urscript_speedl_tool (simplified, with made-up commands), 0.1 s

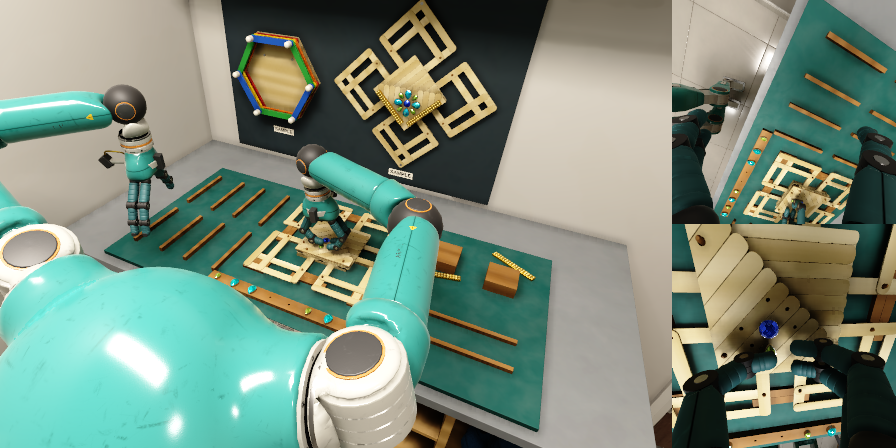R -10 659 781, 13 99 -4, 92 -14 -37, 12, tips 0 -15 129, 12 14 131, -12 14 131. L -385 524 743, 0 100 1, 3 -1 100, 126, tips 0 88 138, 12 -86 139, -12 -87 139. Base. Camera 1507, 1 60 80, 100 -2 0

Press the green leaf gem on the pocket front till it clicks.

right: speedl(in_tool([-0.007, -0.007, 0.027, 0.00, 0.00, 0.00]), a=5)
right: rq_move(229)
right: set_thumb([0.000, 0.000, 0.000])
right: set_index([0.000, 0.000, 0.000])
right: set_middle([0.000, 0.000, 0.000])
left: speedl(in_tool([0.000, 0.000, 0.000, 0.00, 0.00, 0.00]), a=5)
left: rq_move(0)
left: set_thumb([0.000, 0.000, 0.000])
left: set_index([0.000, 0.000, 0.000])
left: set_middle([0.000, 0.000, 0.000])
set_base([0.000, 0.000, 0.00])
